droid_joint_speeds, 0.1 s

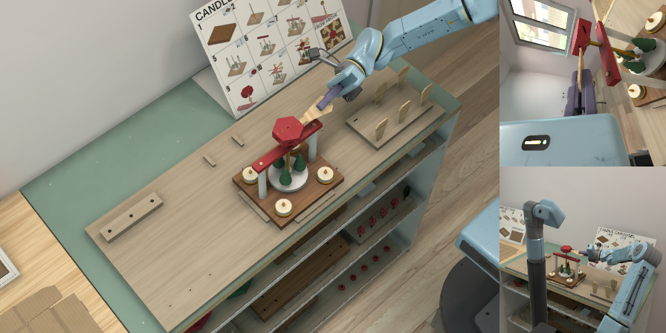R joints 15 43 51 99 57 60 96, 528 356 219, -13 99 -8, 51 0 -86, 2. Torso joints 451. Base. Camera -96 1037 1400, 43 -33 -84, -66 -75 -5

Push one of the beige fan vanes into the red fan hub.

[-0.02, -0.03, 0.00, -0.03, 0.00, 0.01, 0.05, 1.00, 0.000, 0.000, 0.000, 0.00]
